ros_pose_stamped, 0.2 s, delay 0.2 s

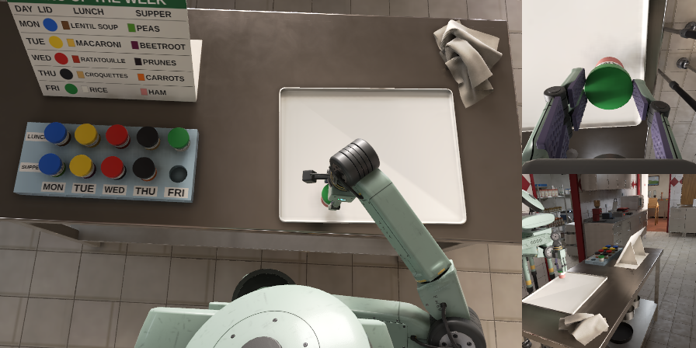R 487 -147 92, 0 0 -100, -100 3 0, 52. Base. Camera 236 6 1129, 27 2 -96, 6 -100 -1
pose: {position: {x: 0.4873, y: -0.1466, z: 0.0917}, orientation: {x: -0.695, y: 0.719, z: 0.000, w: 0.001}}
gripper: {position: 0.0519}
base: {forward: 0.0000, left: 0.0000, turn_left: 0.000}

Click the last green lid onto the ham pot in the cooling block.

pose: {position: {x: 0.5063, y: -0.0776, z: 0.1136}, orientation: {x: -0.701, y: 0.713, z: 0.000, w: 0.001}}
gripper: {position: 0.0399}
base: {forward: 0.0001, left: 0.0000, turn_left: 0.000}
